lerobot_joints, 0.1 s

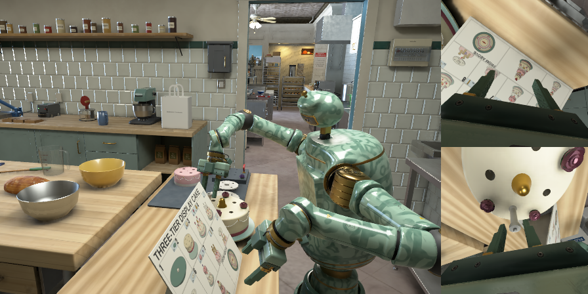R joints 123 15 -104 92 127 -71 29, 522 43 176, 16 34 -93, -91 42 0, 36. L joints 109 108 -93 132 115 -71 49, 401 402 134, 51 -28 -81, -3 94 -34, 80. Torso joints 258. Base. Camera 473 1105 637, 1 -97 -26, -100 -1 1
{"right_j1.pos": 123.5, "right_j2.pos": 14.8, "right_j3.pos": -103.5, "right_j4.pos": 91.8, "right_j5.pos": 127.4, "right_j6.pos": -71.2, "right_j7.pos": 29.0, "right_grip.pos": 32, "left_j1.pos": 109.4, "left_j2.pos": 108.3, "left_j3.pos": -92.7, "left_j4.pos": 131.5, "left_j5.pos": 114.9, "left_j6.pos": -70.8, "left_j7.pos": 49.2, "left_grip.pos": 73, "t1.pos": 258.0, "forward.pos": 0.0, "left.pos": 0.0, "turn_left.pos": 0.0}

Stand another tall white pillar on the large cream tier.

{"right_j1.pos": 125.2, "right_j2.pos": 14.9, "right_j3.pos": -103.1, "right_j4.pos": 91.2, "right_j5.pos": 129.9, "right_j6.pos": -72.6, "right_j7.pos": 28.6, "right_grip.pos": 32, "left_j1.pos": 109.5, "left_j2.pos": 108.3, "left_j3.pos": -92.6, "left_j4.pos": 131.5, "left_j5.pos": 115.0, "left_j6.pos": -70.9, "left_j7.pos": 49.2, "left_grip.pos": 73, "t1.pos": 257.5, "forward.pos": 0.0, "left.pos": 0.1, "turn_left.pos": 0.0}
